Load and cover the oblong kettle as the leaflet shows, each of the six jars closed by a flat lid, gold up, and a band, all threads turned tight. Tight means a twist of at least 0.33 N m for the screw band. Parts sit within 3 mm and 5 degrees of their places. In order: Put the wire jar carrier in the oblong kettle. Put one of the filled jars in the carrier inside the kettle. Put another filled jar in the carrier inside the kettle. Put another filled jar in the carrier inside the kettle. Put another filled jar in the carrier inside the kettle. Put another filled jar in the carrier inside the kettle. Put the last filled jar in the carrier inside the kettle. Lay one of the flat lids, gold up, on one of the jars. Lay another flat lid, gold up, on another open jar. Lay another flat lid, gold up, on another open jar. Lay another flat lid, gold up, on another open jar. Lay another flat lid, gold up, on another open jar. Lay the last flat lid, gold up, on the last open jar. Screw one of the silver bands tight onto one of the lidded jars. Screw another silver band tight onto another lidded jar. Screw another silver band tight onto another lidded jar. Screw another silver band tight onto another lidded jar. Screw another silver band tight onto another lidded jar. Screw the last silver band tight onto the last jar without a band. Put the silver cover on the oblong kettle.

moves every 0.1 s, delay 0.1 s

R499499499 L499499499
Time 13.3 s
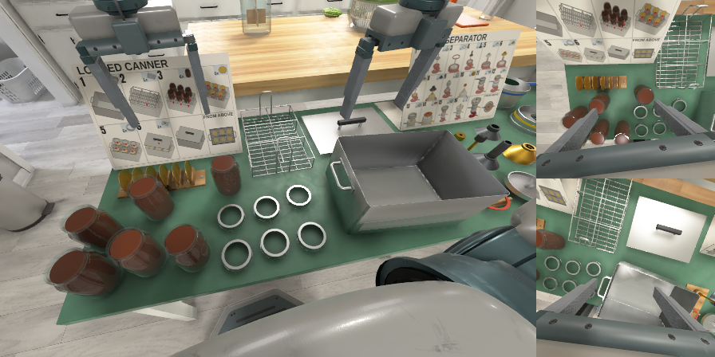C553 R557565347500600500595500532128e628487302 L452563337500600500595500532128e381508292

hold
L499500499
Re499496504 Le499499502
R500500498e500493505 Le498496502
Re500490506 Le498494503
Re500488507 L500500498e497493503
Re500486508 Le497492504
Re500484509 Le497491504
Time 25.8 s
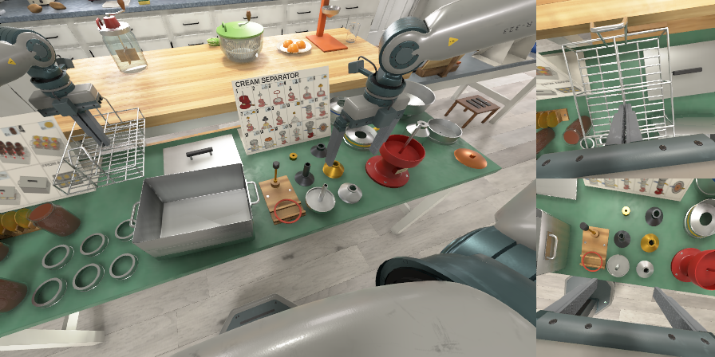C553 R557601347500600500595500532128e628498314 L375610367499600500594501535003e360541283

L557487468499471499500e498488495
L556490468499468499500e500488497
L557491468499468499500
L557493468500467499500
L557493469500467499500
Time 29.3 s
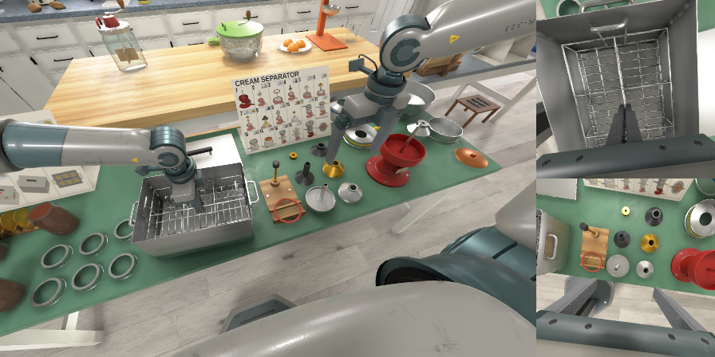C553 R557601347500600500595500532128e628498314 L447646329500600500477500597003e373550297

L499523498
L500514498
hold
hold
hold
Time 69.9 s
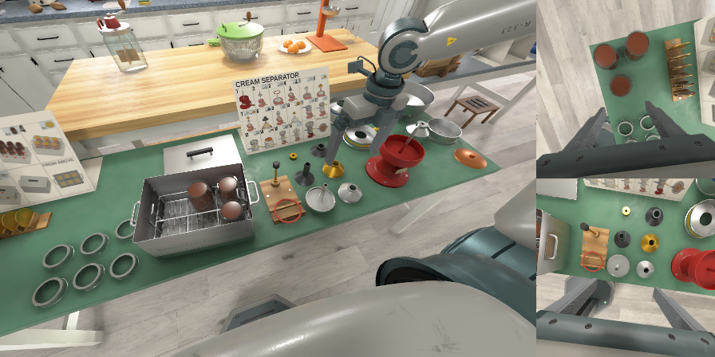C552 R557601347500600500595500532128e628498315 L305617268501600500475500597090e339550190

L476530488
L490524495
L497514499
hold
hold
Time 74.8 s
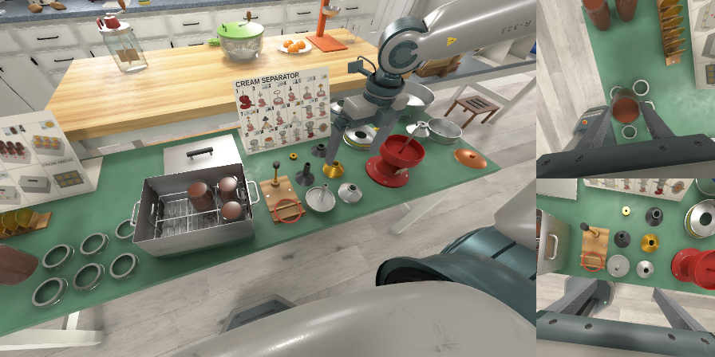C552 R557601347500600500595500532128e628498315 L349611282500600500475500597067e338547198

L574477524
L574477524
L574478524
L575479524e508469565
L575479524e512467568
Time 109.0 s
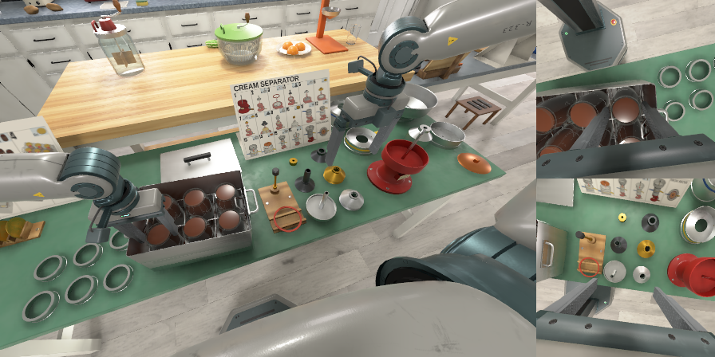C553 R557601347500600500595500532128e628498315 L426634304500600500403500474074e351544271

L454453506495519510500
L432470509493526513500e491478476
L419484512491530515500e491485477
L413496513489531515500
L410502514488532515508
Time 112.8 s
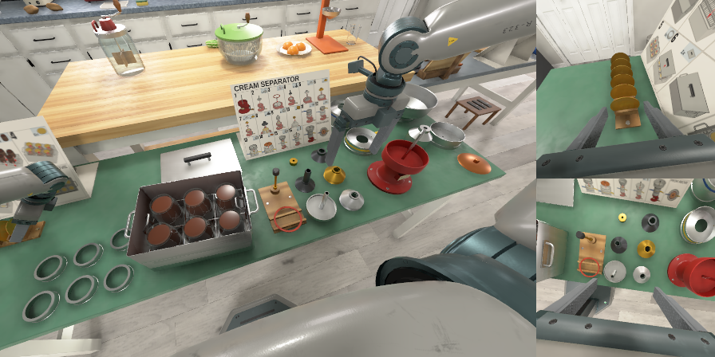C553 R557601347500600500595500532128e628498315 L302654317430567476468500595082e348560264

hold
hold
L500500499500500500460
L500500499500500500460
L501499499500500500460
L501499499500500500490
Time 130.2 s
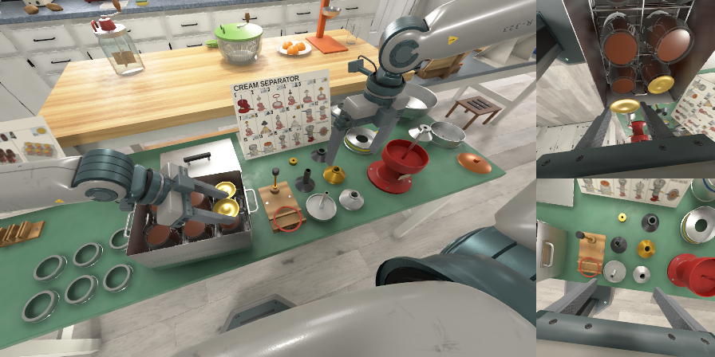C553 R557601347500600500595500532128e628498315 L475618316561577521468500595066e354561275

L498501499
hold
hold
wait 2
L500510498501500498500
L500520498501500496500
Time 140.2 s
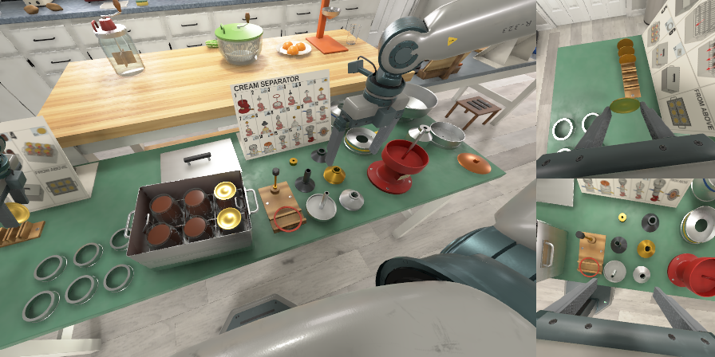C553 R557601347500600500595500532128e628498315 L326629318461591488468499595066e340544245

L592483511507500476500
L592483512507500476500e501497503
L593484512507500475500e502497506
L594484511508500475500
L594485511508500475500
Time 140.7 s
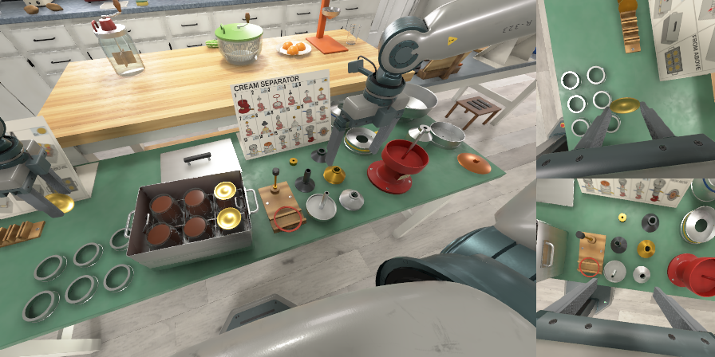C553 R557601347500600500595500532128e628498315 L360623322490599497468500595066e340542244

L594485511508500476500
L594486511507500476500e503505512
L594487511507500476500
L594488511507500475500
L594489512508500475500
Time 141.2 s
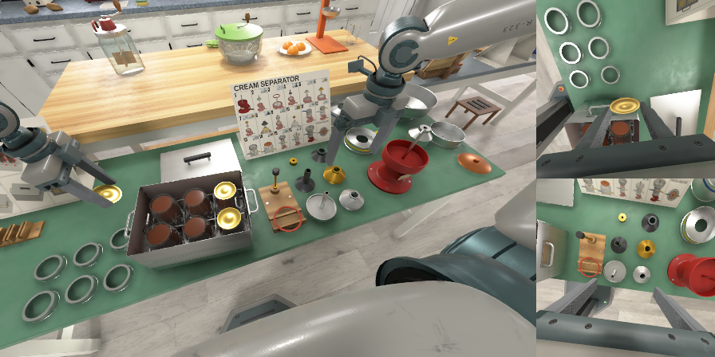C552 R557601347500600500595500532128e628498315 L395617327520598507468500595066e341543248

L594491511508500475500e507518521
L593494511508500475500e509519524
L591502511508500475500
L584510510507499477500
L562511507506499482500
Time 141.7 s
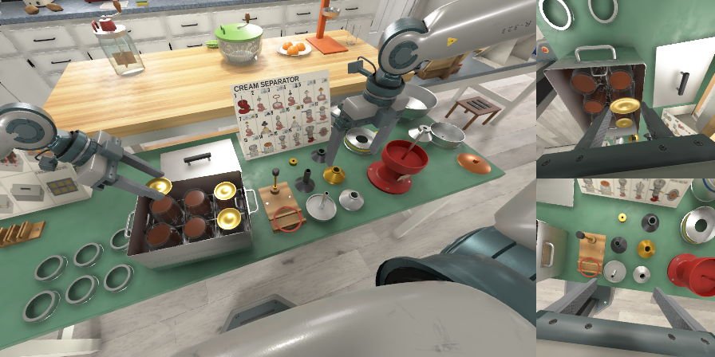C552 R557602347500600500595500532128e628498315 L430615332548586516468500595066e343549256

hold
L516503501
hold
L502500499
hold
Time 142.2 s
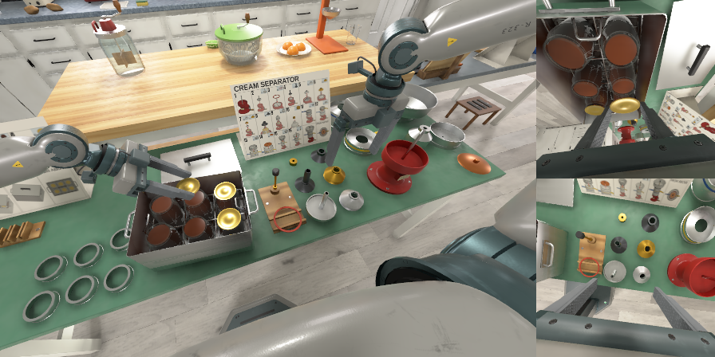C553 R557602347500600500595500532128e628498315 L445618334561577521468500595066e345556259

hold
hold
L500500499
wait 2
L500511499
L500521499500500499500
L500529499
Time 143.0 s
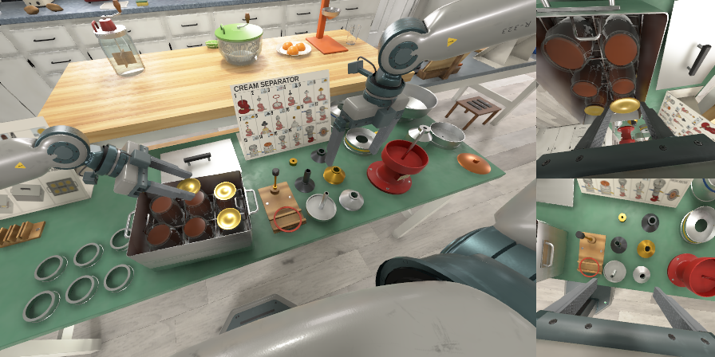C553 R557602347500600500595500532128e627498315 L446620334561576521468500595066e345557260

L500529499501500498500
L500525499501500499500e502511502
L500520499e502509502
L500512499
L500506499
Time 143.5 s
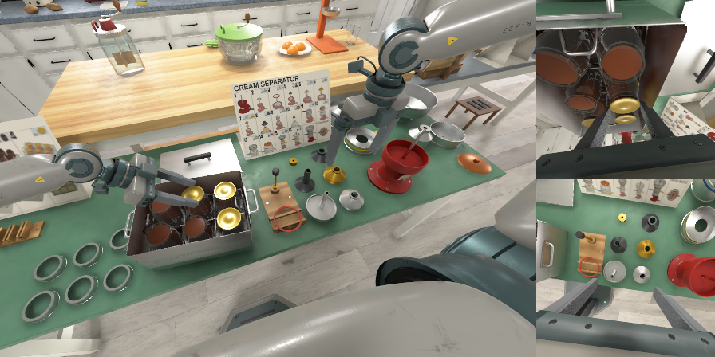C553 R557601347500600500595500532128e628498315 L446629334562575521468500595066e346562259

hold
hold
hold
L500503499500500501510
L500503499500500501507
hold
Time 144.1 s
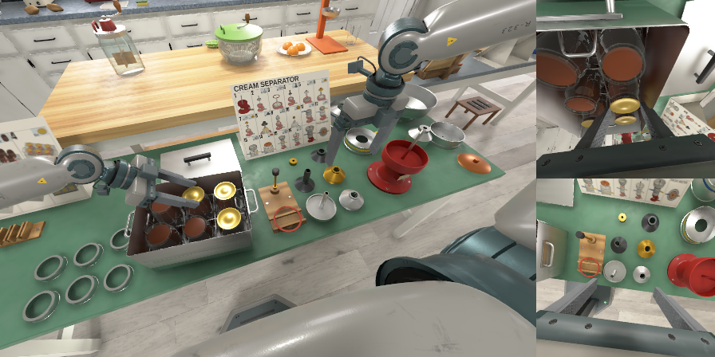C552 R557602347500600500595500532128e627498315 L445630334562575521468500595074e346563260

hold
L500495498
L500479499
L496462499500500501500
L476457497498500507500
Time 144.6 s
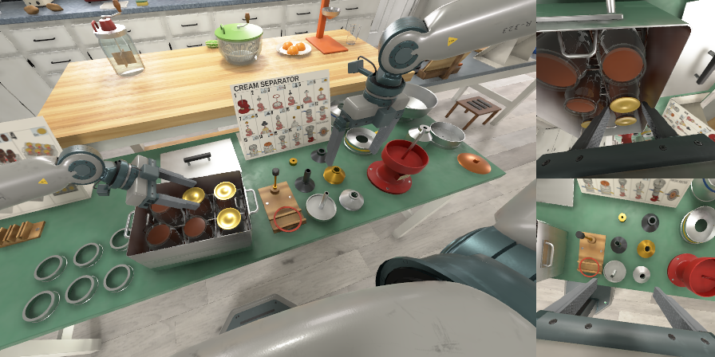C553 R557601347500600500595500532128e628498315 L446630334562576521468500595073e346562260

L453464493495500513500
Re498501502 L431479490493500519500e492466483
L419492488492500522500e493470483
L413502487492500524500e493475482
L410507487492501524500e495480485
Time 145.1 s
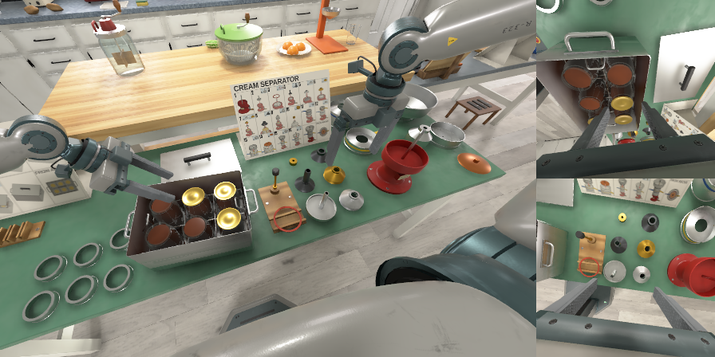C552 R557601347500600500595500532128e628498315 L429618332549585517467500595073e343551254

L409510487491500525500
L409512487491500525509
L409513487491500525500
L409514487491500525500
L409514487492500525500e500493498
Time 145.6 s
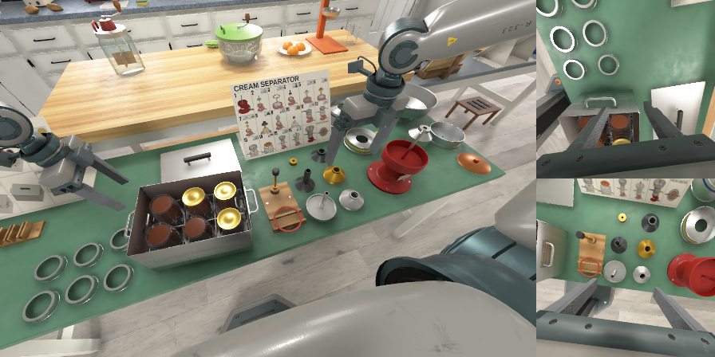C553 R557601347500600500595500532128e628498315 L395622328521598507468500595082e341545248

L409514487492500525500
L409514487492500525500
L409514487492500525500
L410514487492500526500e502500506
L410515487492500526500
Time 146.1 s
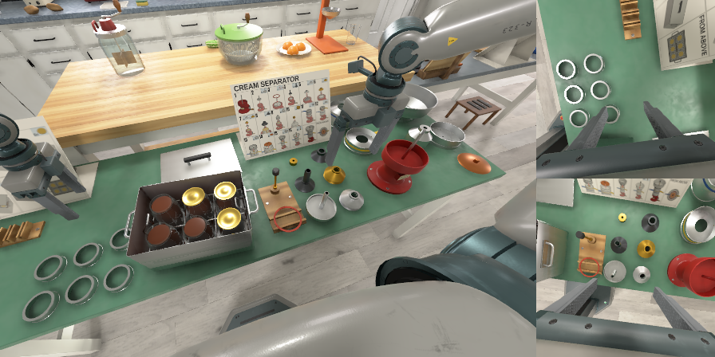C553 R557601347500600500595500532128e628498315 L361627323490599496468500595082e340544246

L410515487492500526500
L410515487492500525500
L411515487491500525500
L411515487491500525500e505510517
L412516488492500526500
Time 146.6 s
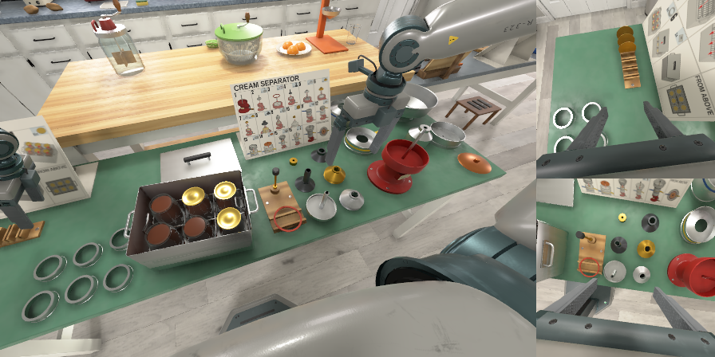C553 R557601347500600500595500532128e628498315 L327633318460590486467500595082e341545248

L414517488492501525500
L420520488493501523500
L428523489494501520500
L442526489496501514500
L457526490
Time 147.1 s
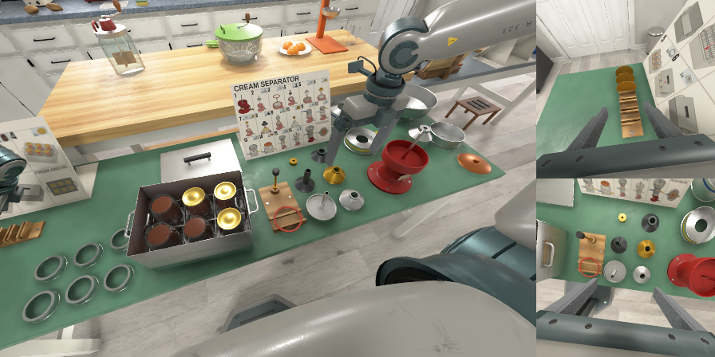C553 R557601347500600500595500532128e628498315 L295640314435572477467501594082e343551254

L473519492
hold
hold
hold
hold
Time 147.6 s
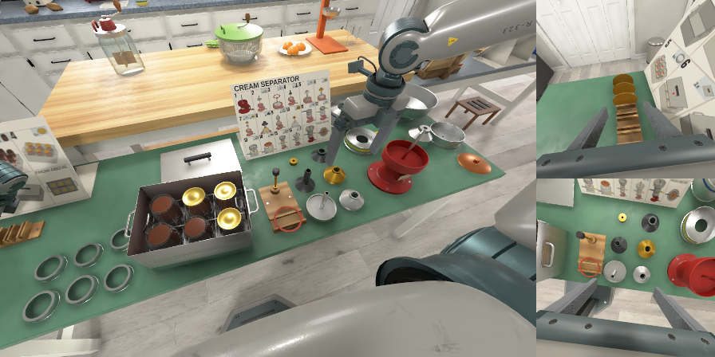C553 R557601347500600500595500532128e628498315 L284647312430567476468500595082e344557256

L493506496
L487512494
L482517492
L482517493
L485514494
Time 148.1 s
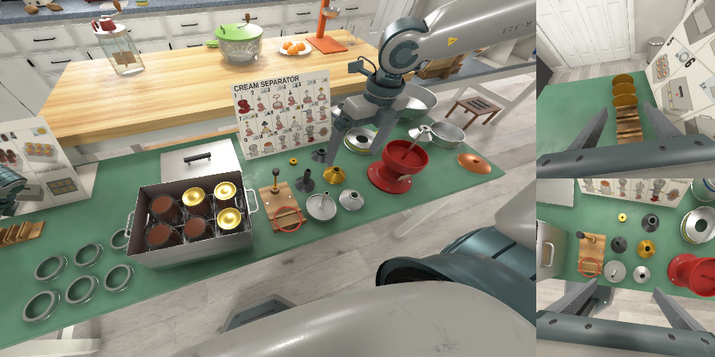C553 R557601347500600500595500532128e628498315 L281650310430567476468500595082e344559256

L488511495
L492506496
hold
hold
hold
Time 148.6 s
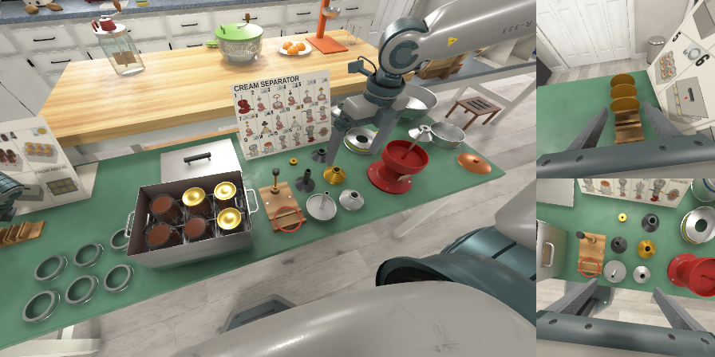C553 R557601347500600500595500532128e628498315 L276655309430567476468500595082e345562257

L500499499500500500460
L500499500500500500460
L500499500500500500460
L501499500500500500490
L501499499500500500490
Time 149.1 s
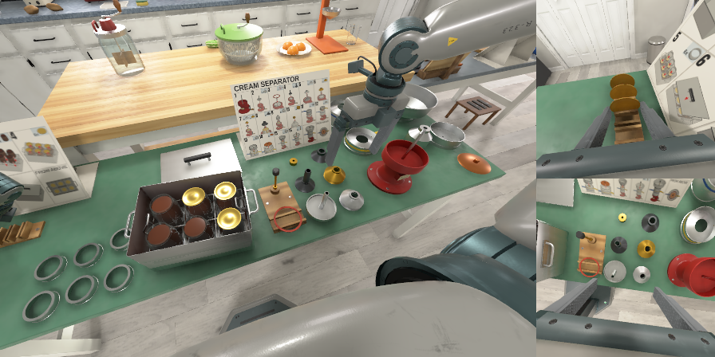C553 R557601347500600500595500532128e628498315 L276655309430567476468500595066e345562257

L501499499500500500490
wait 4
L501493499
L501485499
L500472499
L504462499501500499500
L522456499502500494500
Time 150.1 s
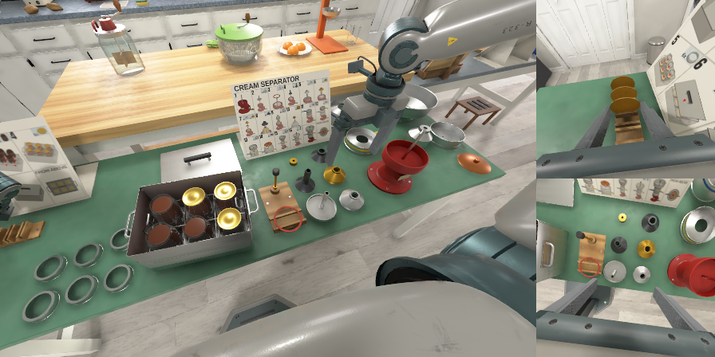C553 R557601347500600500595500532128e628498315 L276652309430567476468500595066e344560256

Re498500502 L544455499504499488500e489465473
L564460499506499483500e490465470
L577466499506499480500
L584472498506499479500
L588476498506500478500
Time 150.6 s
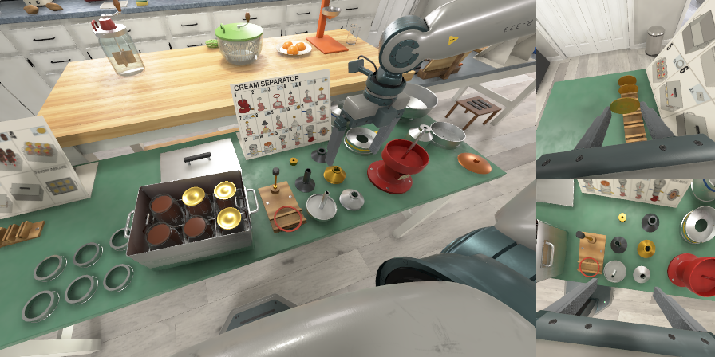C552 R557601347500600500595500532128e628498315 L291636309440578481468499595066e340548245

L590479499506500478500
L591481499507500478500
L591482499506500478500e497493485
L592483499506500477500e498493489
L592484499506499477500e499492492
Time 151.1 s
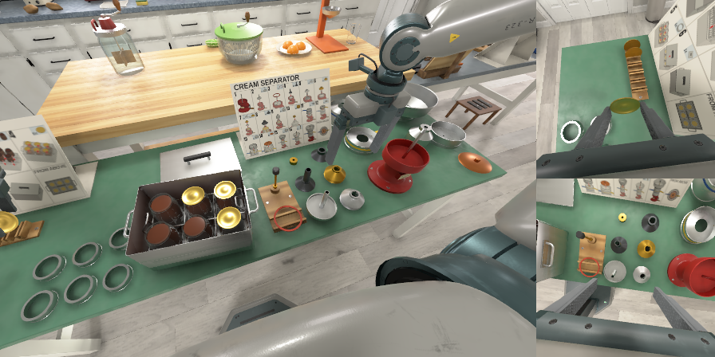C552 R557600347500600500595500532128e628498315 L325628309463592489468499595066e338543236

L593485499507499477500
L593485499507500478500
L593485499507500478500
L593486499507500477500
L593487499506500477500e500499502
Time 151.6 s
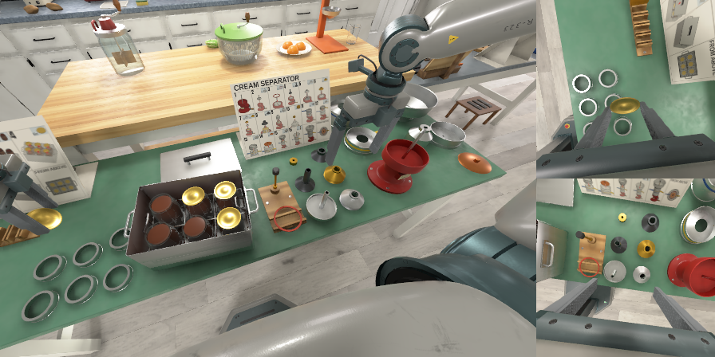C552 R557601347500600500595500532128e628498315 L359622310490599498468499595066e337541232

L593487499506500477500
L594487499507500477500
L594488499507500477500
L594489499507500477500e502505512
L594489499507500477500
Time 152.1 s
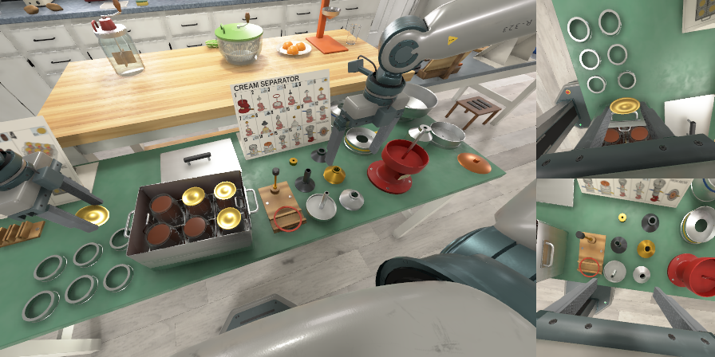C552 R557601347500600500595500532128e628498315 L394618310518598507468499595066e338542233

L594491499507500477500
L594492499507500477500
L593495499507500477500e505514526
L591503499507500477500
L584510498507500478500
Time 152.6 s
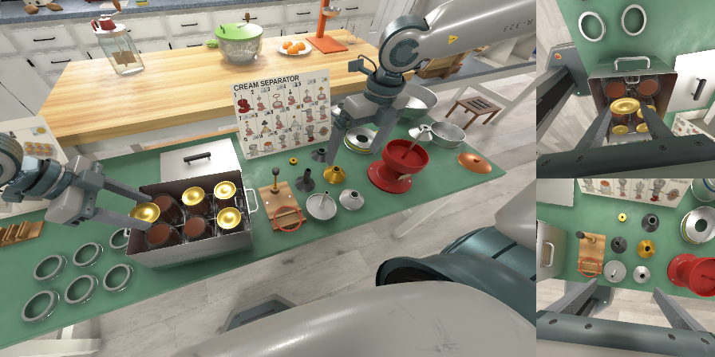C552 R557601347500600500595500532128e628498315 L429615311544588516468499595066e339545241

L562511498505500483500
L537507498
hold
hold
hold
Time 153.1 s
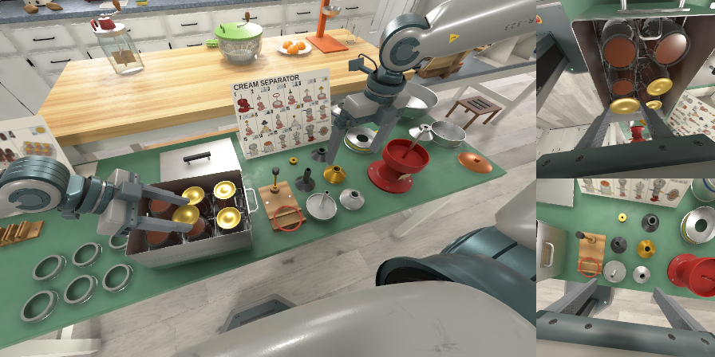C553 R557600347500600500595500532128e628498314 L450617310560577521468500595066e341552248

hold
hold
hold
L501510499
L501521498
L501529498
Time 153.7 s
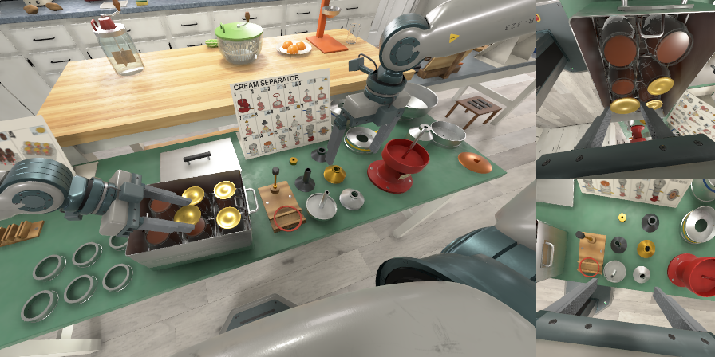C552 R557600347500600500595500532128e628498315 L451618311561577521468500595066e341552249

L500529499e502515503
L500525499e502510504
L500520499e503509504
L500513499
hold
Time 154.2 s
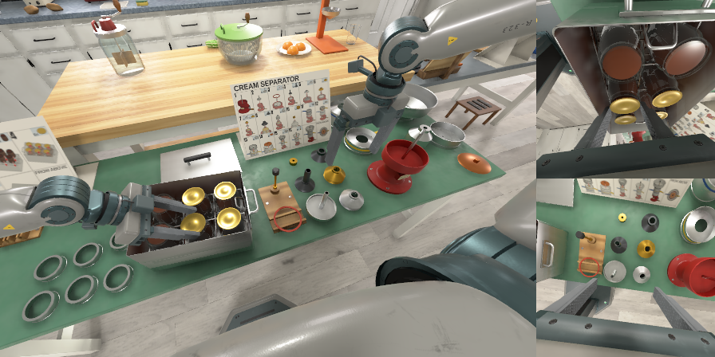C552 R557601347500600500595500532128e628498315 L451629310561576521468500595066e342558250

hold
hold
hold
L499503499500500501510
L499503499500500501507
hold
